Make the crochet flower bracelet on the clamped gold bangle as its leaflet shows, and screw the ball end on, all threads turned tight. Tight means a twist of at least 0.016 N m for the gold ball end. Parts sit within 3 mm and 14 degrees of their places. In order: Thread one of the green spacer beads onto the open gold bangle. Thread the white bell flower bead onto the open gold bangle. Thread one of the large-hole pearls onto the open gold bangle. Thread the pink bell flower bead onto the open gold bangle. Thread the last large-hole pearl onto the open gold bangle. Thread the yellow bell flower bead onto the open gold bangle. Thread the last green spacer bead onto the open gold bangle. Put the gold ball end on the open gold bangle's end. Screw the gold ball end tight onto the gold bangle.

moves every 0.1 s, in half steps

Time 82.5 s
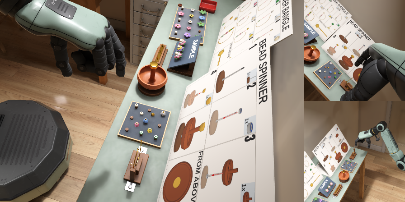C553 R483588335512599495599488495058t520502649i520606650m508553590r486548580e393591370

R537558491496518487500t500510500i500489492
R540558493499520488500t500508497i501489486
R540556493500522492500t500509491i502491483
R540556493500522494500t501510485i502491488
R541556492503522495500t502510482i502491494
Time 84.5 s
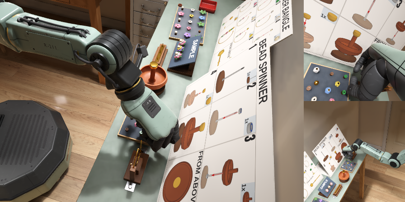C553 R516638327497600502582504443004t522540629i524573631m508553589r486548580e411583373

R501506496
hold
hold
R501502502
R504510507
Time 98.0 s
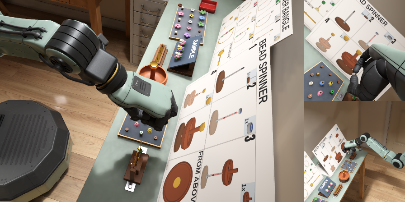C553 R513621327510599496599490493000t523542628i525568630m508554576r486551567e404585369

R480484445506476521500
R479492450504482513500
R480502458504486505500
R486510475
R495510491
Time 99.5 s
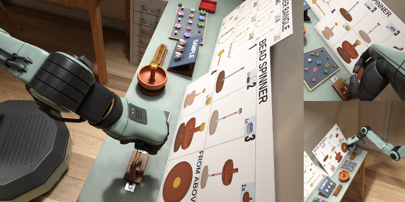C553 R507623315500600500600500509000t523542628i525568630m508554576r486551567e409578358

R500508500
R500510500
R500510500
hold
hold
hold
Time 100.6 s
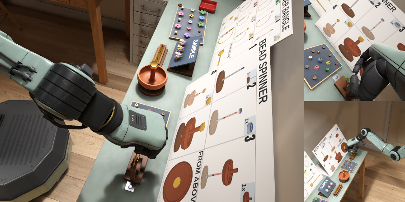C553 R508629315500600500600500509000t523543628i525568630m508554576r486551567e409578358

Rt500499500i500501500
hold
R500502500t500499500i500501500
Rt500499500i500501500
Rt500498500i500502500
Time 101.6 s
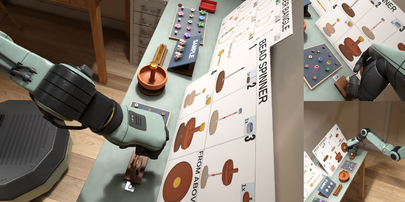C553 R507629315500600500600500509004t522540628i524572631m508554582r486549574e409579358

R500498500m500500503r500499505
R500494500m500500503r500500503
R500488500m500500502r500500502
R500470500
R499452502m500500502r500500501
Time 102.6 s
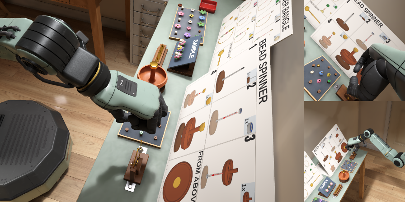C553 R506617326511599496599489494004t522540628i524572631m508552589r486548580e399588369

R487526577502532491500
R491532571506534498500
R492538565507534504500
R494546560509530510500
R497552555508526514500
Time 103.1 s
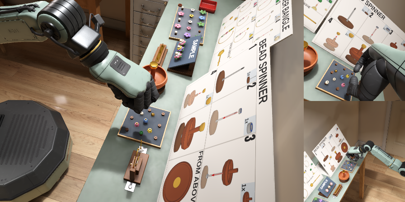C553 R503626345510599497593490463004t522540628i524572631m508552589r486548580e390595383

R497550540507520517500
R497546526504514513500
R500536515502508508500
R498526509
R499514502
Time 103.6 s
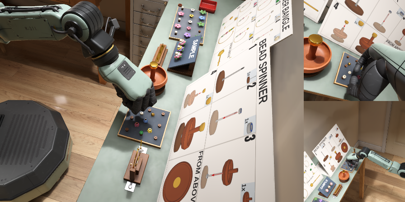C553 R502637352500600500588500452004t522540628i524572631m508552589r486548580e391594386

hold
hold
hold
R505512509
R509522516
R508526514
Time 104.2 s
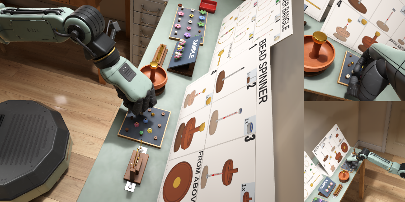C553 R502641354500600500588500453004t522540628i524572631m508552589r486548580e391595387

R507524509
R504520505
R501516502
R498510501
R500506500
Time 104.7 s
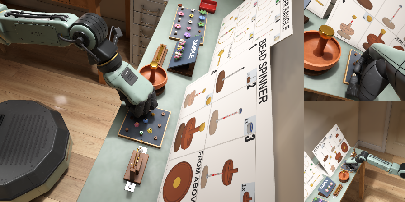C553 R503646355500600500588500453004t522540628i524572631m508552589r486548580e391595387

R500502500
hold
Rt500502500i500498500
Rt500505500i501495500
hold
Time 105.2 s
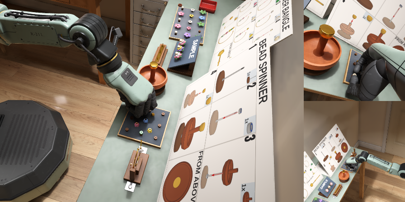C553 R503646355500600500588500453000t522543628i524570631m508552589r486548580e391595387

Rt500504500i501495500
Rt500499500i501495500
Rt500500499i500498499
Rt500503498i500497497m500500497r500500497
Rm500499496r500500496
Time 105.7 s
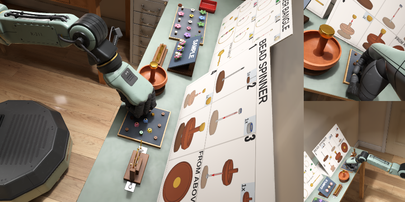C553 R503646355500600500588500453000t522543628i525567631m508552588r486548578e391595387

Rt501505498i501496498
R500498500m500500496r500500496
R500492500t501504499m500500496
R500484500t500502500i500497499m500500496r500500497
R500478500i500498499m500500497r500501497
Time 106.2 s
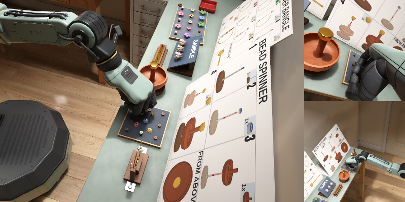C553 R503644355500600500588500453000t523544628i525567631m508552582r486548573e391595387

R500470500m500501499r500502498
R500468500r500501500
R500480500
R500494500
hold
hold
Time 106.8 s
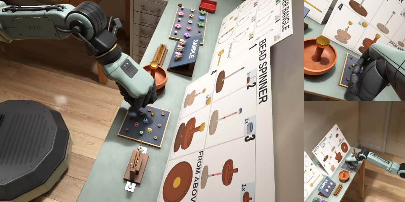C553 R503638355500600500588500453000t522544629i525567631m508553581r486550572e392594387

R500476494499504496500
R501454481498506492500
R501444454497508488500
R504446426496512485500
R507454409497514490500
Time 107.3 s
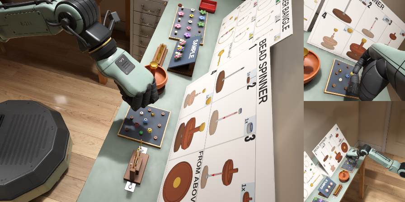C553 R504627345509600498584491447000t522544629i525567631m508553581r486550572e392594385

R509462400500514500500
R510468397503514512500i500497498
R512472403505512517500t500503499i500496498m500500499r500500499
R510484420503510512500m500500498r500501498
R504498443502508506500t501504498i501495497m500501497r500501497
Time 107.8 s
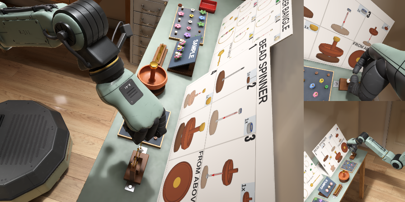C553 R507619319501600500578500437000t522544629i524567631m508553580r486550572e406585372

R500508471m500501497
R500512492t501505498m500501497r500501498
R500508500t500504499r500501498
Rt500502499i501497498m500500501r500501500
Rm500499503r500499502
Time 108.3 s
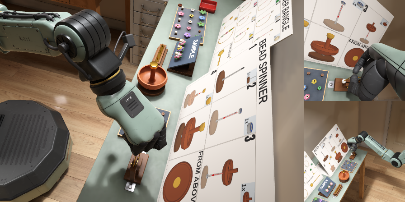C553 R507621315500600500577500436000t523544629i525567631m508554577r486552568e407584370

Rm500499504r500498503
R500500500r500498503
R500504500
R502508501
R501508502m500500501r500500501
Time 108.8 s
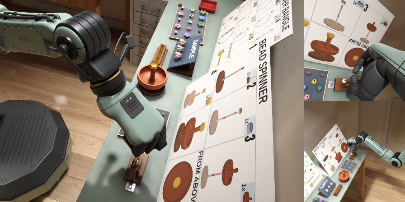C553 R507622315500600500577500436000t523544628i525567631m508553581r486549572e407584370

R500506500
R500508500
R500508500
R500510500
R500510500
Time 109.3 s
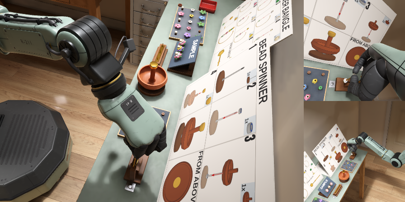C553 R507624315500600500577500436000t523544628i525567631m508553581r486549573e407584370

hold
R498502501
hold
hold
R500506500
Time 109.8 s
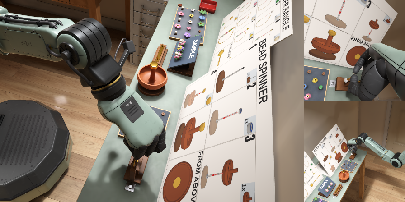C553 R507625315500600500577500436000t523544628i525567631m508553581r486549573e406585370

R500510500
R500510500
R500506500i500498499
R500504500t500501500i500499500
Rt500499500i500501500
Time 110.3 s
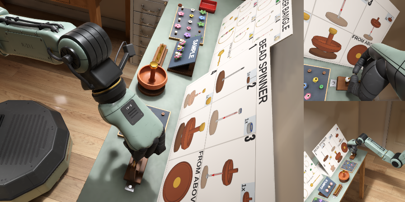C553 R507628315500600500577500436000t523544628i525567631m508553581r486549573e406585371

hold
Rt500498500i500501500
Rt500497500i499504500m500500502r500500502
Rt500497500i499505500m500499505r500499504
Rm500499506r500499505
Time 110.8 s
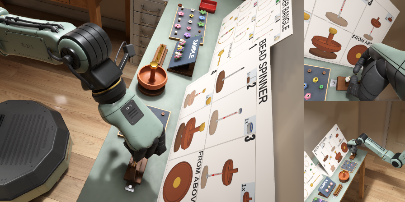C553 R507628315500600500577500436002t522541629i524571631m508553583r486549575e406585371

Rm499500505r500499504
Rm499500503r500500503
hold
Rm500500501
Rr500500501
R500496500
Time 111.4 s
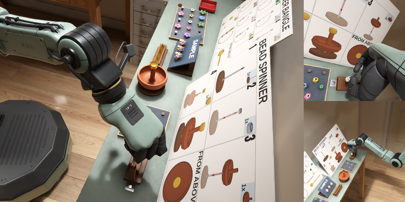C553 R507628315500600500577500436004t522540629i524573631m508552589r486548580e406585371

R500490500
R500474500
R499460502500502500500m500500501
R497452511501512498500
R494456523501520496500
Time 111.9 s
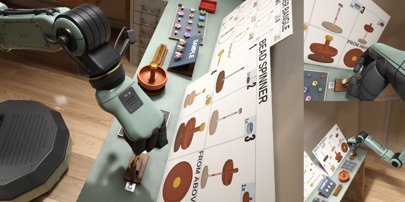C553 R507618317502600500572499431004t522540629i524573631m508552589r486548580e407585371

R489476534501528496500
R487498543503532497500
R487512543503534497500
R488518539503534495500
R489522534503534497500
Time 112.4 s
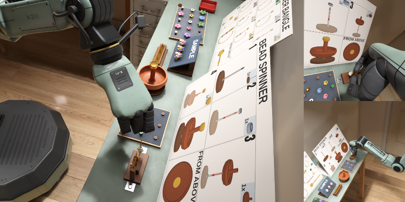C553 R503619327507600502548498412004t522540629i524573631m508552590r486548580e404588379

R492522531503534497500
R492526529503534497500
R491528527503534497500
R491528526504534499500
R493530525504534499500
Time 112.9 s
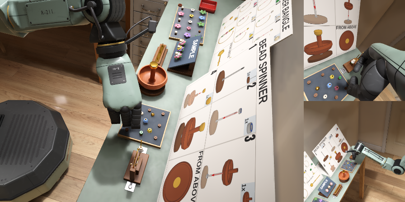C553 R501626335510599502516501401004t522540629i524573631m508552590r486548580e404589384

R494536523504534499500
R493542521502534499500
R495544518502530499500
R498540515502522499500
R498532509502512499500
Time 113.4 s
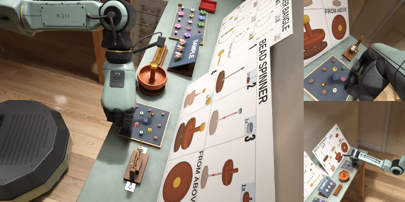C553 R500638340512599501489503401004t522540629i524573631m508552590r486548580e407587386

R499524504502506499500
R501514502
hold
R500500500
hold
R502502499
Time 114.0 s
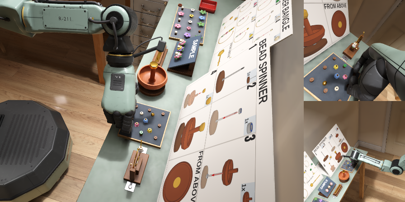C553 R500640340512599502488503401004t522540629i524573631m508552590r486548580e408587387

R512510499
R520518498
R519524501
R513524501
R506520500
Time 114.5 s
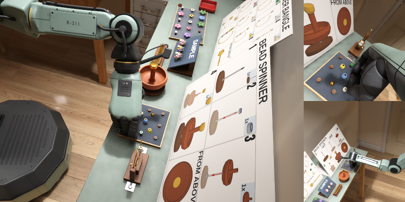C553 R504646340512599502488503401004t522540629i524573631m508552590r486548580e412585386

R500514500
R500510500
R500506500
hold
Rt500501500i500498499
Rt500505500i501494500
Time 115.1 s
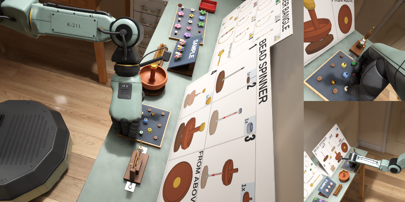C553 R504648340512599502488503401004t522540629i524573631m508552590r486548580e412584386

hold
Ri501495500
Rt500500499i500498498
R500502500t500502498i500496497m500500498r500500498
Rt501504498i501495497m500500496r500500496
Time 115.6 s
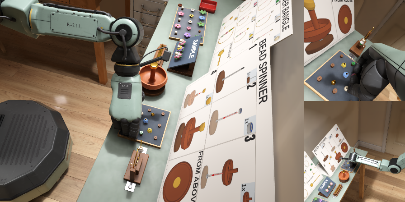C553 R504648340512599502488503401000t522542629i524569631m508552589r486548580e412584386

R500498500t501504498i501496498
R500494500t501505498m500500496r500500496
R500486500m500500496r500500497
R500476500m500500496r500500497
R500470500m500500496r500501497
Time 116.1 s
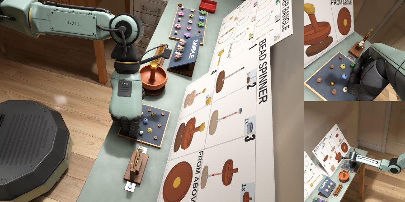C553 R504645340512599502488503401000t522542629i525569631m508552583r487549574e412585386

R500468500
R500480500m500500496r500501497
hold
Rm500501497r500501497
hold
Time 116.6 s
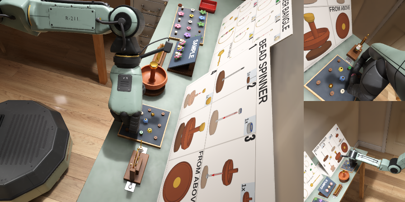C553 R504640340512599502488503401000t522542629i525569631m508553577r486550569e412585386

R500498500
R500486500500492500500m500501499r500501498
R499474498500484500500
R500472494499476498500
R502472491499466498500
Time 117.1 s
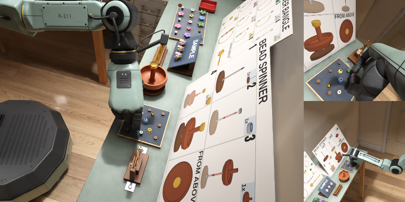C553 R504635339513599503503503400001t522542629i525569631m508554576r486551567e409586386

R501474487500462500500
R501478487500464500500
R502480487500464500500
R502484487500464500500
R502484485499464498500
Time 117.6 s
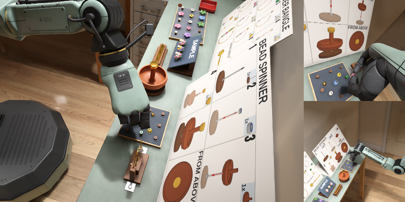C553 R505629336510599507538503407001t522542629i525569631m508554576r486551567e403589383

R502486485499462498500
R501488483499462498500
R501488483502464499500
R502488485502464499500
R504488484499464498500
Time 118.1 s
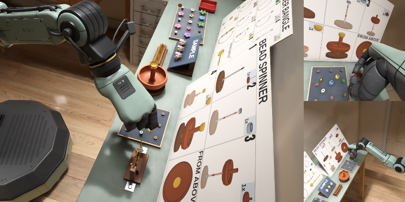C553 R505626332507599511568503427001t522542629i525569631m508554576r486551567e400590378

R503490482499464498500
R501490483500464500500
R501490483500462500500
R503490482500462500500
R503492482502464499500
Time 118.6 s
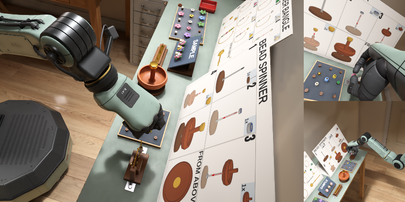C553 R506623327503599512590502456001t522542629i525569631m508554576r486551567e402587372

R503490482502464499500
R503490480500464500500
R503488480499464498500
R503490480500464500500
R504488478500464500500
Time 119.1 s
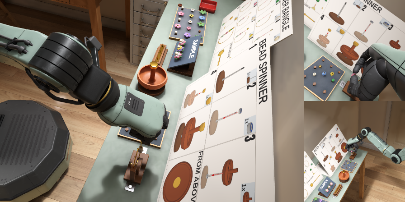C553 R507620322499599512599502489001t522542629i525569631m508554576r486551567e407582362

R505488476502462499500
R503490474502464499500
R504496476500472500500
R503504480500480500500
R501510489500488500500
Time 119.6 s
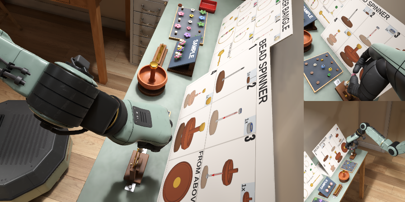C553 R508620316496599512599502517001t522542629i525569631m508554576r486551567e413572352

R499514496
R499510498
hold
hold
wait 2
R501502502
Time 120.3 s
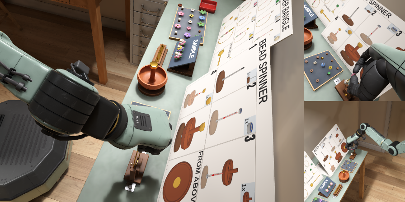C553 R508621315496599512598502517001t522542629i525569631m508554576r486551567e414571351

R501506502
R498508501
R498508501
R500508500
R500508500
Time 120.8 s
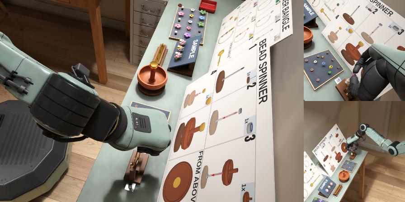C553 R508624315496599512598502517001t522542629i525569631m508554576r486551567e413572352

R500508500
R500510500
R500508500
hold
hold
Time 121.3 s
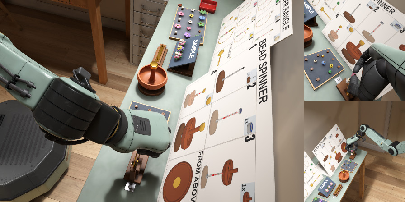C553 R508625315496599512598502517001t522542629i525569631m508554576r486551567e414572352

R500508500
R500516500
R498516501
R500512500t501504498i500497499
R500508500t500501500i500499500
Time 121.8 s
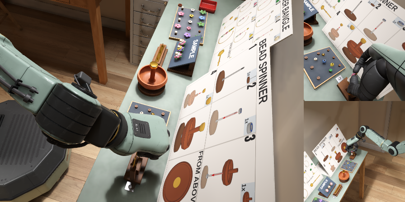C553 R508629315496599512598502517001t522542629i525569631m508554576r486551567e413572352

Rt500499500i500501500
hold
Rt500498500
Rt500498500i500503500m500499504r500499504
Rt500499500m500500507r500498506
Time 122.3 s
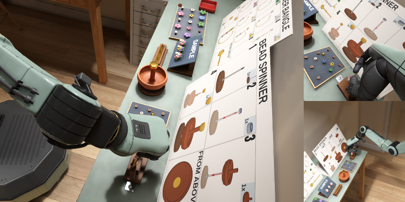C553 R508629315496599512598502517003t522540629i525571631m508554577r486551567e413572352

Ri499502500m500500507r500499506
Rm500500507r500499507
Rm500499506r500499506
Rr500499506
R500496500
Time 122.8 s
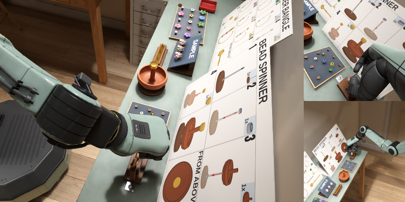C553 R508629315496599512598502517004t522540629i524573631m508552588r487549578e413572352

R500488500m500500502
R500468500
R501452504499498498500
R501456518499490496500
R502470535496480495500
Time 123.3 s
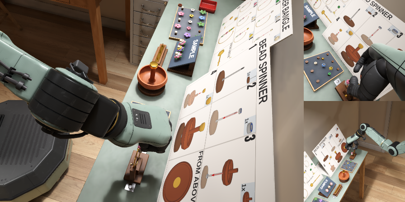C553 R508620317497599511598500520004t522540629i524573631m508552589r486549580e413572352

R504494544494472493500
R506514550494466493500
R506522550494464493500
R505522546494464493500
R503522547494464495500
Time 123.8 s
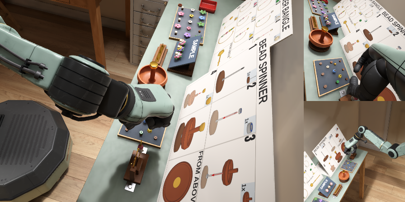C553 R509623330502600504587496550004t522540629i524573631m508552589r486549580e414574357

R504522544495464497500
R506522544498464499500
R506524544498462501500
R504530544496462501500
R506534544499464502500
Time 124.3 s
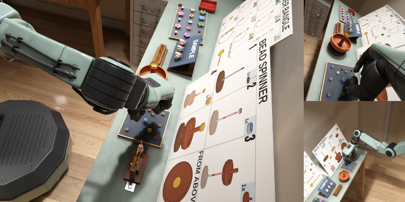C553 R510630342502600501563498577004t522540629i524573631m508552589r486549580e420570359

R504538534499470504500
R503534526499478502500
R500530515500486500500
R500524506500492500500
R501514502
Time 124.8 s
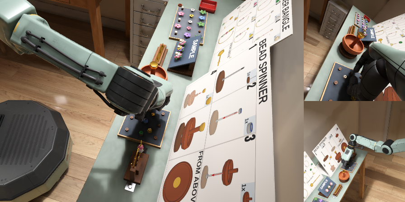C553 R511639348500600500547500588004t522540629i524573631m508552589r486549580e427563358

R501504502
hold
hold
R493512504
R485522506
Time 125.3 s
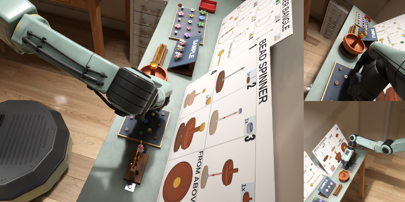C553 R510641349500600500547500588004t522540629i524573631m508552589r486549580e427563359

R485526506
R491524505
R496520501
R500516500
R500510500
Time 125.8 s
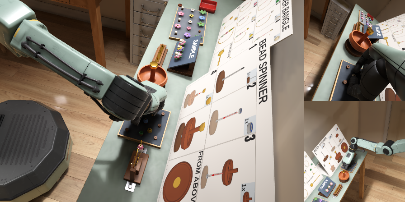C553 R508647350500600500547500588004t522540629i524573631m508552589r486549580e426564359

R500506500
hold
hold
hold
Rt500503500i501496500
Rt500505500i501495500
